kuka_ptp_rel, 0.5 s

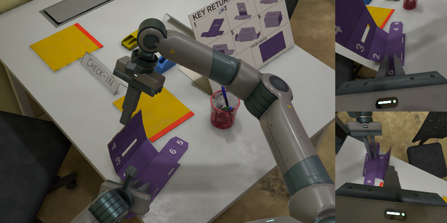R joints 83 26 -61 80 -81 99 -60, 665 -79 178, -11 40 -91, 90 43 8, 0. L joints 49 23 -61 128 -142 82 32, 542 -56 19, 44 -54 -72, -77 -63 0, 18. Torso joints 544. Camera -63 219 1142, 55 -33 -77, -50 -86 1

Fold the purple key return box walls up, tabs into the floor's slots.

R: PTP_REL {A1 0.77, A2 2.84, A3 -2.67, A4 3.13, A5 4.76, A6 -0.33, A7 1.89}
R: GRIP(0.2)
